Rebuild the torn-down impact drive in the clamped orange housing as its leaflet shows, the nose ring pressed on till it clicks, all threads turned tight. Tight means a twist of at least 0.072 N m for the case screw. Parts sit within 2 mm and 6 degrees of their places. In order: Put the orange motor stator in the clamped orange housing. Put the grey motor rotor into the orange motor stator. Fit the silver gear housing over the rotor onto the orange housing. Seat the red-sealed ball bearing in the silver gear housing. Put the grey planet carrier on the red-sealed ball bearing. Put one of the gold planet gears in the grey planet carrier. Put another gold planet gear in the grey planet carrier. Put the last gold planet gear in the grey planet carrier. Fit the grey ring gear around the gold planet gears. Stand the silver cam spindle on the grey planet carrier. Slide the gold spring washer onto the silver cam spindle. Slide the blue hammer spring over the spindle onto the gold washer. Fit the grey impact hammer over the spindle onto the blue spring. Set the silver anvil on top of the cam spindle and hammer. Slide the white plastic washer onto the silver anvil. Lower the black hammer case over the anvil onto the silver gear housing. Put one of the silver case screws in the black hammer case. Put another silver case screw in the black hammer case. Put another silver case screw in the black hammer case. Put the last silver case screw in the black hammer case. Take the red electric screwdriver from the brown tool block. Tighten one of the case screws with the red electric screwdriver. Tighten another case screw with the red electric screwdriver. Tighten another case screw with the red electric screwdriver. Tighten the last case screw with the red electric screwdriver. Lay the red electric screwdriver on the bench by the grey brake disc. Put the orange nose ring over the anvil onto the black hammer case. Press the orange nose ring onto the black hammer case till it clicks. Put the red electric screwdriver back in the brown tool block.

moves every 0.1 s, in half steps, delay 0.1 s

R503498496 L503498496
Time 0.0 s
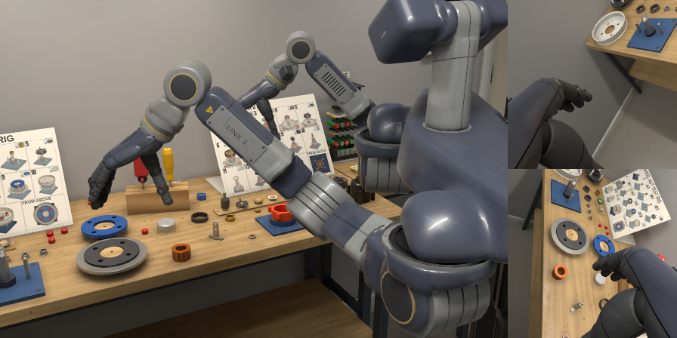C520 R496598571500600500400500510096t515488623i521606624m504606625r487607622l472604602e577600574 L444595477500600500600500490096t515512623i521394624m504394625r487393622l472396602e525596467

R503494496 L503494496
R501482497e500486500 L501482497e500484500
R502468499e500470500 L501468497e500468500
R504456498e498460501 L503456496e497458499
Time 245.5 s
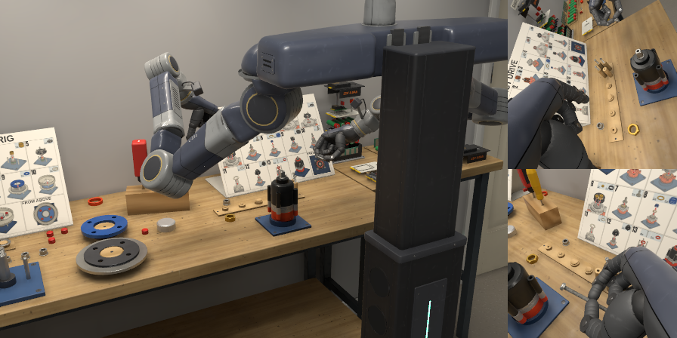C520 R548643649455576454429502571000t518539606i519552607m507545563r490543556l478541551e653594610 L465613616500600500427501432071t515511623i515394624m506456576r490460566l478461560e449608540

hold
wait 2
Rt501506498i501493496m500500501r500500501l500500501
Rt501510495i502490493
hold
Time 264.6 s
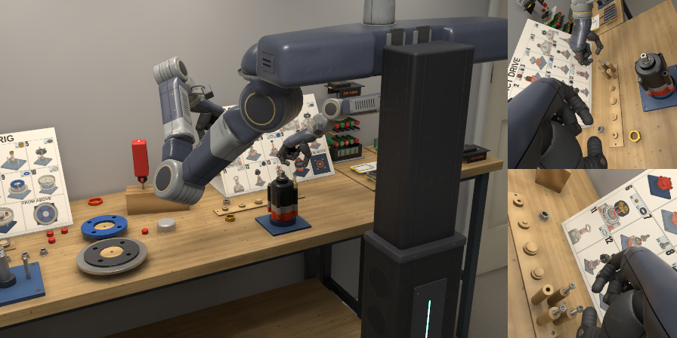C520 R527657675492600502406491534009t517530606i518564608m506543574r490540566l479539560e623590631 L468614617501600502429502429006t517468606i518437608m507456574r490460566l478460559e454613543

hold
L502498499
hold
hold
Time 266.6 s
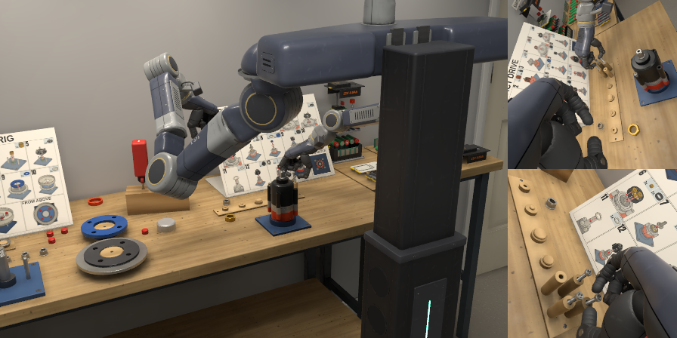C520 R528667675492600502406491534009t517530606i518564608m506543574r490540566l479539560e622596629 L464613616501600501427501432006t517468606i518437608m507456574r490460566l478460559e451610542

Ri500495500
Ri500495500
Rt500501500i501495500
Rt500501500i501495500
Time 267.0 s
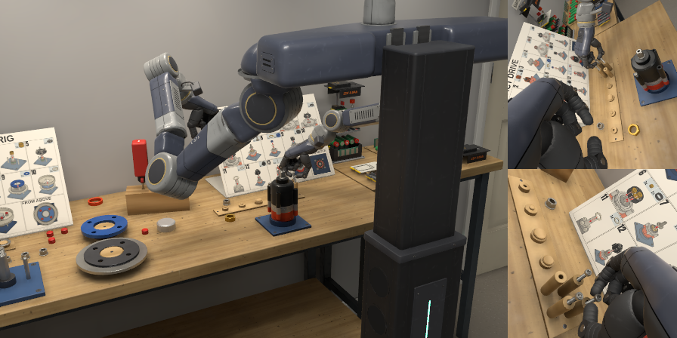C520 R528667675492600502406491534001t517535606i518559608m506543574r490540566l479539560e622596629 L464613616501600500427501432006t517468606i518437608m507456574r490460566l478460559e451610542

Rt500502500i501495500
Rt500503500i500495499
Rt500503500i500499500
Rt500500499i500498499
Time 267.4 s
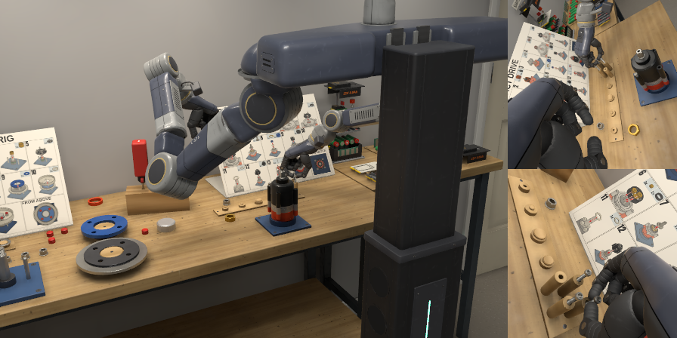C520 R528667675492600502406491534000t517536607i519554609m506543574r490540566l479539560e622596629 L464613616501600501427501432006t517468606i518437608m507456574r490460566l478460559e451610542

Rt501502498i501496498m500500498r500500498l500500498
Ri501495497m500500497r500500497l501500497
Rt501504498i501494497m500500497r500500497
Rt500504498m500500497r500500497l501501497
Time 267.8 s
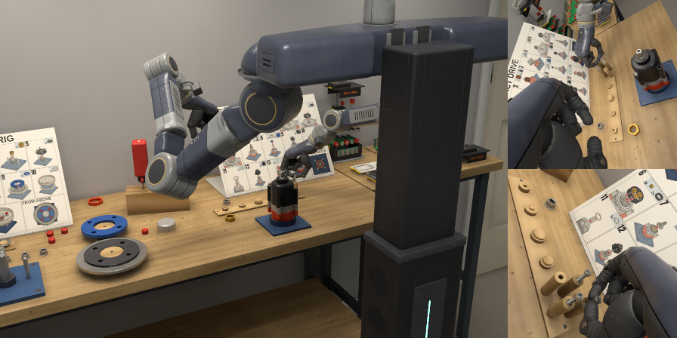C520 R528667675492600502406491534000t518537606i519553608m506543572r490540564l479539558e622596629 L464613616501600500427501432006t517468606i518437608m507456574r490460566l478460559e451610542

R503496496m500500497r500500497
R503488496m500500497r500500497l500500498
R504478498m500500497r500500497l500500498
R504464498m500500497l500500498e505478509
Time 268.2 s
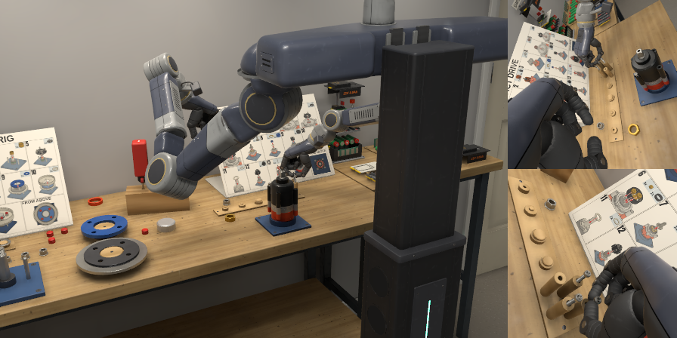C520 R528666675492600502406491534000t518537606i519552608m506543568r490540561l479540555e622596629 L464613616501600500427501432006t517468606i518437608m507456574r490460566l478460559e451610542

R504450498i501496497m500500497r500501498l500501498e507468512
R501442497t500502499i501497498m500501498e509466511
R499438498m500501500r499502500l500501500e508466510
R500426500m500500502l500500501e508462510
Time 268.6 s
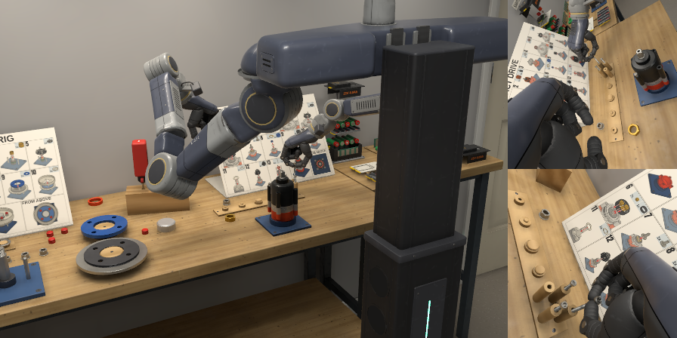C520 R528656675492600503406491534000t518537606i519552608m506544565r490541558l479541552e625589631 L464613616501600501427501432006t517468606i518437608m507456574r490460566l478460559e451610542

R500414500i500498499r500501502l500499502e508458510
R499406494e506452511
R498404483e509446509
R493418458e510448506
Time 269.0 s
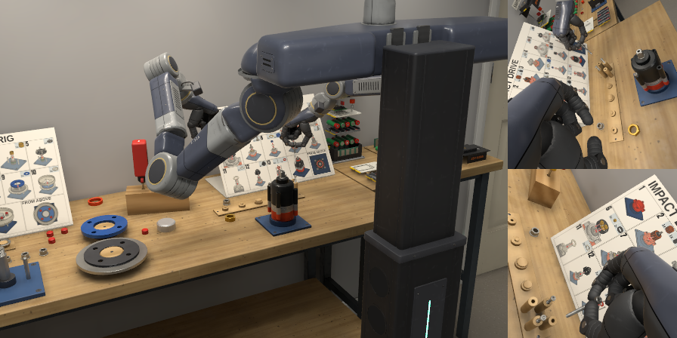C520 R528638675492600503406491534000t518537606i519552608m506544566r490542560l478540554e627580633 L464613616501600500427501432006t517468606i518437608m507456574r490460566l478460559e451610542

R486440430e508458502
R482468409m500500502e507468501
R480488401e501476502
R481498399i500497499m500500501e493482504
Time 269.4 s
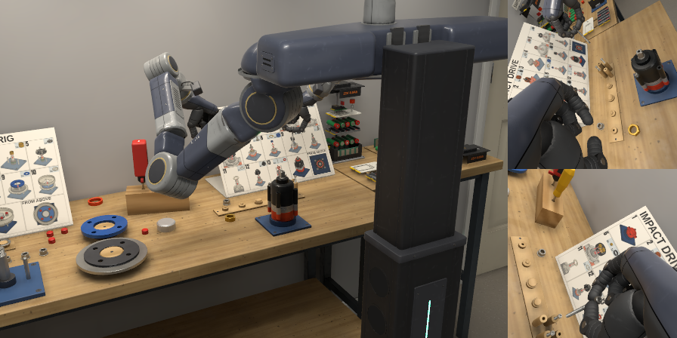C520 R525625661492600503406491534000t518537606i519552608m506544567r490542560l478540554e630569634 L464613616501600501427501432006t517468606i518437608m507456574r490460566l478460559e451610542

R482502400t500503498m500501499r500500499 L502500499
R483516407i501496498m500501498r500500498l501501499
R483532420t500504498m500500497l501501498
R490542448m500500497r500501498
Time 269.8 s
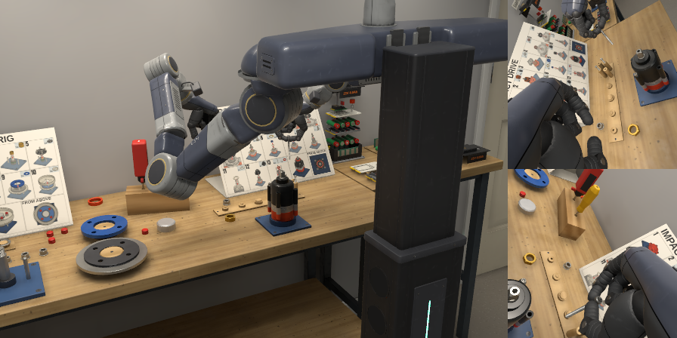C520 R521626640492600503406491534000t517537606i519552608m506544567r490542559l478540554e628568635 L464613616501600500427501432006t517468606i518437608m507456574r490460566l478460559e451611542

R498542476l500501498e491526500
R501526490t500502499i500498499l500500499
Rm500500502r500499501l500500501
Rm500500503r500499502l500499502
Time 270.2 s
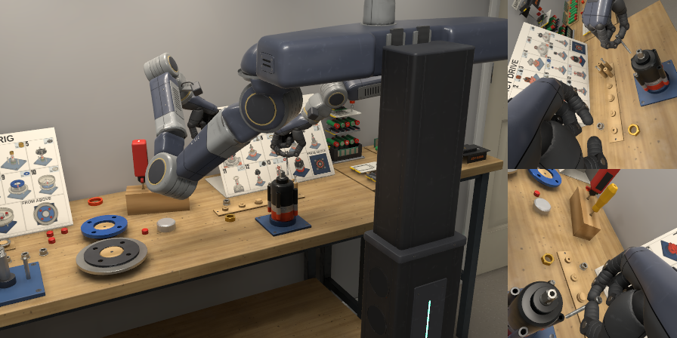C520 R519634633492600503406491534000t517537606i519552608m506544564r490543557l479541552e625573635 L465613616501600501427501432006t517468606i518437608m507456574r490460566l478460559e451610542

Rl500499502
R502500499
R499512498505500504500
R500524496508500510500
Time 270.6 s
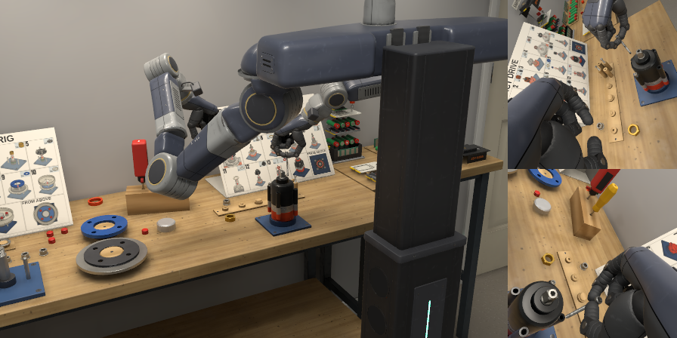C520 R519634633491600503406491534000t517537606i519552608m506544567r490542559l478540554e625574635 L464613616501600501427501432006t517468606i518437608m507456574r490460566l478460559e451610542

R502524495
R501518497502500504500
R501516497
R501514497
